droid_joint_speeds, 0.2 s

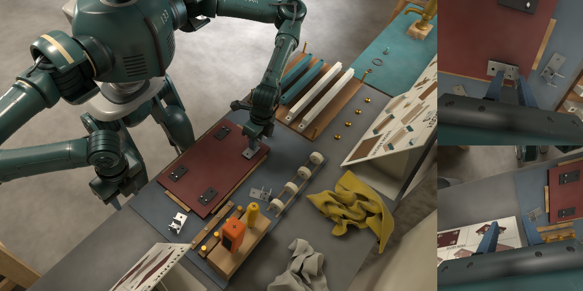R joints 96 78 -91 129 -86 93 -129, 336 -304 199, 0 0 -100, -2 100 0, 44. L joints 85 38 -102 107 82 -76 72, 420 134 69, 0 -1 -100, -3 100 -1, 28. Torso joints 405. Base. Camera 754 -457 963, -37 45 -81, 75 66 2

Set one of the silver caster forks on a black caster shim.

[0.00, 0.00, 0.00, 0.00, 0.00, 0.00, 0.00, 0.60, -0.02, 0.00, -0.01, -0.02, -0.02, 0.02, 0.00, 0.83, 0.000, 0.000, 0.000, 0.00]
